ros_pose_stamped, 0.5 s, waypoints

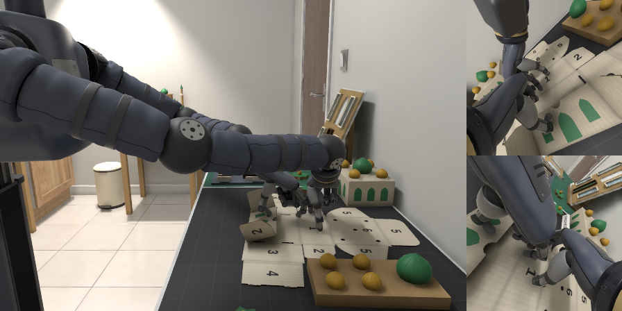R 660 25 16, 4 1 -100, 19 98 1, 81, tips 11 -2 124, 24 94 125, 7 95 125, -10 40 66, -22 39 59. L 576 22 24, 4 -2 -100, -98 20 -4, 38, tips 14 -11 112, 15 -84 116, 6 -44 75, -10 -40 66, -21 -39 60. Base. Camera 414 -756 378, 5 97 -24, 100 -6 -2
right_pose: {position: {x: 0.6602, y: 0.0253, z: 0.0163}, orientation: {x: 0.098, y: 0.995, z: 0.005, w: 0.022}}
right_gripper: {position: 0.0815}
right_thumb: {thumb_x: 0.0110, thumb_y: -0.0018, thumb_z: 0.1237}
right_index: {index_x: 0.0241, index_y: 0.0944, index_z: 0.1249}
right_middle: {middle_x: 0.0068, middle_y: 0.0949, middle_z: 0.1251}
right_ring: {ring_x: -0.0095, ring_y: 0.0402, ring_z: 0.0656}
right_little: {little_x: -0.0215, little_y: 0.0393, little_z: 0.0592}
left_pose: {position: {x: 0.5765, y: 0.0218, z: 0.0243}, orientation: {x: -0.631, y: 0.776, z: -0.021, w: 0.010}}
left_gripper: {position: 0.0379}
left_thumb: {thumb_x: 0.0140, thumb_y: -0.0112, thumb_z: 0.1124}
left_index: {index_x: 0.0152, index_y: -0.0843, index_z: 0.1157}
left_middle: {middle_x: 0.0061, middle_y: -0.0438, middle_z: 0.0745}
left_ring: {ring_x: -0.0103, ring_y: -0.0402, ring_z: 0.0663}
left_little: {little_x: -0.0211, little_y: -0.0385, little_z: 0.0601}
base: {forward: 0.0000, left: 0.0000, turn_left: 0.000}

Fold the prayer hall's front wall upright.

right_pose: {position: {x: 0.6607, y: 0.0222, z: -0.0014}, orientation: {x: 0.100, y: 0.995, z: 0.005, w: 0.011}}
right_gripper: {position: 0.0824}
right_thumb: {thumb_x: 0.0193, thumb_y: -0.0003, thumb_z: 0.1251}
right_middle: {middle_x: 0.0071, middle_y: 0.0996, middle_z: 0.1260}
right_ring: {ring_x: -0.0095, ring_y: 0.0400, ring_z: 0.0648}
right_little: {little_x: -0.0211, little_y: 0.0394, little_z: 0.0582}
left_pose: {position: {x: 0.5806, y: 0.0235, z: -0.0017}, orientation: {x: -0.632, y: 0.774, z: -0.025, w: 0.017}}
left_gripper: {position: 0.0372}
left_thumb: {thumb_x: 0.0171, thumb_y: -0.0111, thumb_z: 0.1150}
left_index: {index_x: 0.0151, index_y: -0.0846, index_z: 0.1165}
left_ring: {ring_x: -0.0104, ring_y: -0.0404, ring_z: 0.0662}
left_little: {little_x: -0.0207, little_y: -0.0385, little_z: 0.0609}
base: {forward: 0.0001, left: 0.0000, turn_left: 0.001}
